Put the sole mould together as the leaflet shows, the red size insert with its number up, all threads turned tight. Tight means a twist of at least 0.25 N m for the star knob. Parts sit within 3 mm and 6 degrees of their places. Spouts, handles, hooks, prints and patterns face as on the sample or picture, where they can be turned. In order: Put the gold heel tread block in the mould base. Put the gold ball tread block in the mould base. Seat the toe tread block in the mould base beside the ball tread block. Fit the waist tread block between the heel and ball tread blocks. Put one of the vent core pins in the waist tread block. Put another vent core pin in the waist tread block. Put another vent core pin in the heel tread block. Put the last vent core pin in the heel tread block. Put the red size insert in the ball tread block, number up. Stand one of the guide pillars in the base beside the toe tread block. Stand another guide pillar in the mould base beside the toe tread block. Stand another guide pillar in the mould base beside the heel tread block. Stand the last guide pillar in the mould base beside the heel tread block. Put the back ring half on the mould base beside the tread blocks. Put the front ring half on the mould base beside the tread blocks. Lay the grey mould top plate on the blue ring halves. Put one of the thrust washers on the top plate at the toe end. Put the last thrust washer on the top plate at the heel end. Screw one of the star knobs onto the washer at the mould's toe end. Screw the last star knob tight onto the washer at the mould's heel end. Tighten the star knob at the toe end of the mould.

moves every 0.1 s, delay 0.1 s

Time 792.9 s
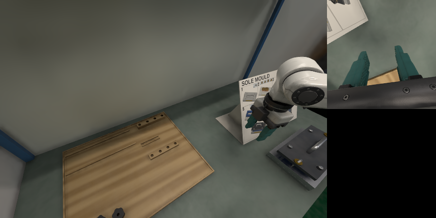C542 R584599324500600500522500402048e646526265 E465542

R438510504e472511551
R438511498500501501500e468512548
R438510494e465513545
R439510489e462513543
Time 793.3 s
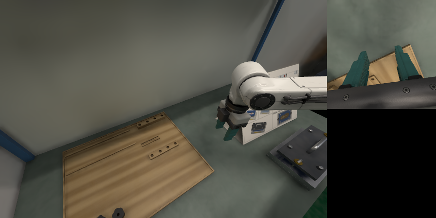C542 R557603326500600500521500402048e633531288 E465542

R440510486
R440510483500501500500
R441510481
R442511478
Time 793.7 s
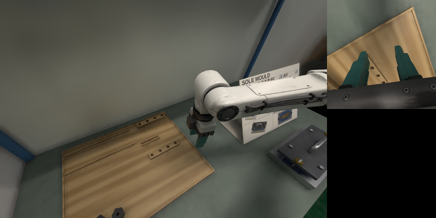C542 R531607320500600500520500402048e615536306 E465542

R443510474500501501500
R445510470e444516522
R448510466e443515518
R451509461e442515514
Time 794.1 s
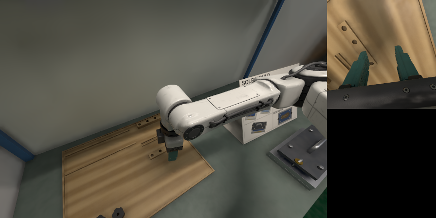C542 R506612309500600500519500402048e591544318 E465542

R454509458500501500500e442515510
R457508455
R459508453
R460508453500501501500
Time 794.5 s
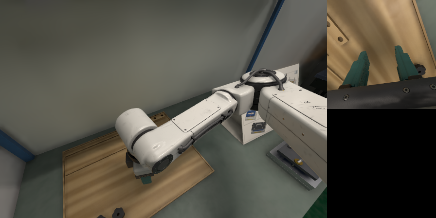C542 R484616288501600500518500402048e559553323 E465542

R465507456
R473506462
R481504472e468505493
R488502483
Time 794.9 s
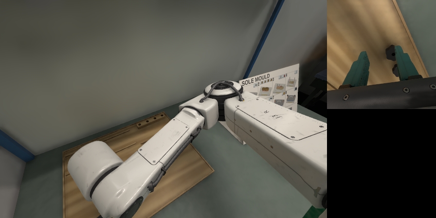C542 R470620271500600500517500401048e540558319 E465542

R494500492
R498500497
hold
hold
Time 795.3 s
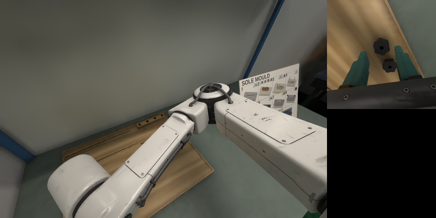C542 R468620267500600500517500401048e537558318 E465542

hold
R500507500
R500515500
R500518500
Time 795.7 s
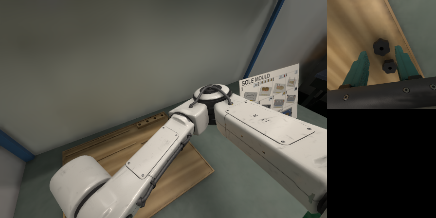C542 R468622267500600500517500401048e537559318 E465542

R500516500
R501514499
R501511500500500500460
R500507500500500500460
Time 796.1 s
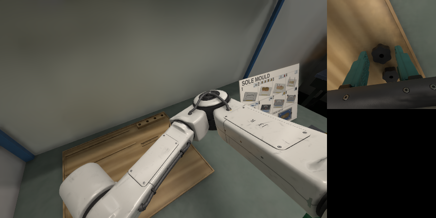C542 R468629267500600500517500401048e538563317 E465542

R500502500500500500460
hold
hold
R500500500500500500460
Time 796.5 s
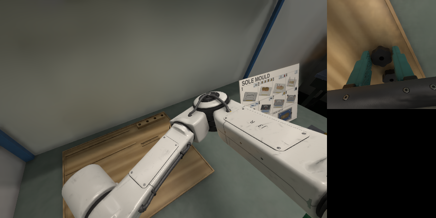C542 R468630267500600500517500401035e538564317 E465542

hold
hold
R500498500
R500492500
R502485502
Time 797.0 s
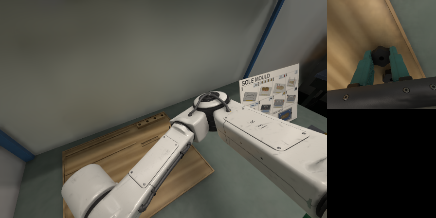C542 R468629267500600500517500401031e538564317 E465542

R509482510500499500500
R518483520500498500500e524483510
R529485532500497500500e540480512
R537488540500495500500
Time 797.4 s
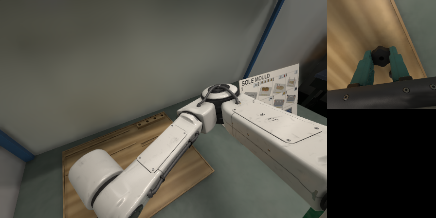C542 R475622276500600500520500402031e548557321 E465542

R540491544500495500500
R542493545500495499500
R543494545500495499500e558479498
R544495544500495500500
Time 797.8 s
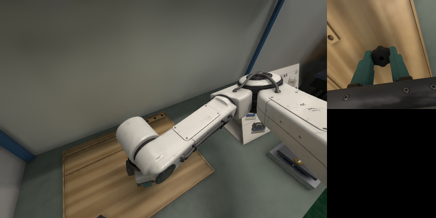C542 R490619292500600499527499404031e568552322 E465542

R547495540501495500500
R550494536501495500500
R553493531500495500500
R555493527500495499500e554480476
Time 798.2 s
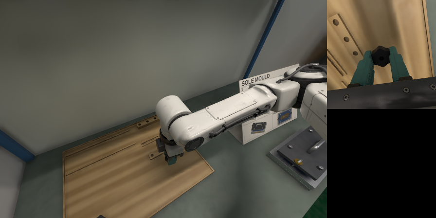C542 R511616309499600500534500406031e593544318 E465542

R557493523500495499500e552478472
R558493520500495499500e550478468
R560493516500495500500e547480464
R560492513500495500500
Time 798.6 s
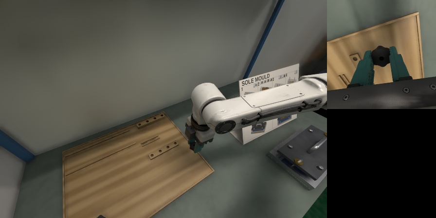C542 R536614319500600500541500409031e616536305 E465542

R561492510500495500500
R561492508500495500500
R561492506500495499500
R561492505500495499500e527480456
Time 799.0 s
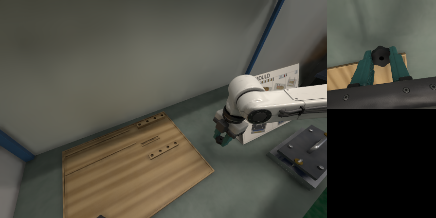C542 R562610323499600500547500412031e634528287 E465542

R561492503500495500500e522481456
R562492503500495500500e518484458
R562492503500495499500e515487460
R562491503500495499500e512488463
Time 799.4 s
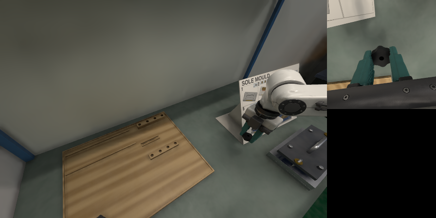C542 R589607325500600500554500416031e644521268 E465542

R561492503500495500500e509490467
R561492504500495500500e506492473
R561493504500495499500e505495476
R562492504500495499500e504497479
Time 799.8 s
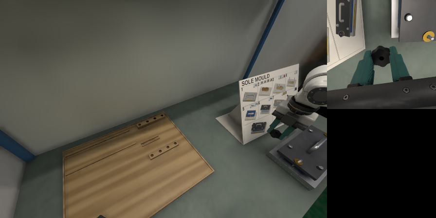C542 R615604326500600500560500420031e648516253 E465542

R562492504500495500500e503499484
R561493504500495500500e502501490
R561493505500495499500e501502495
R561494506500494499500e501506501
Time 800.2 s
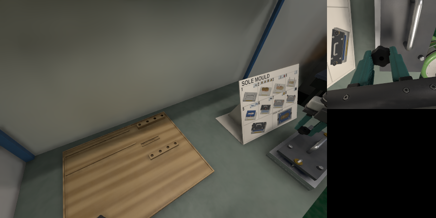C542 R642601328499600500565500424031e649516247 E465542

R561495507500494500500e500507506
R561497507500495500500e499509511
R556502506500495499500e499514514
R548507505501495499500e499515516
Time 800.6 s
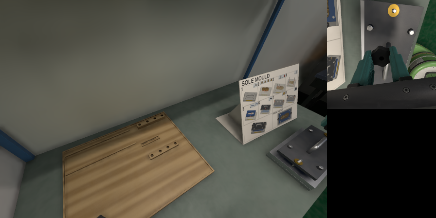C542 R668599331499600500571500430031e649519249 E465542

R532513504
R517514502500499499500
R505509502500499499500
R501503501
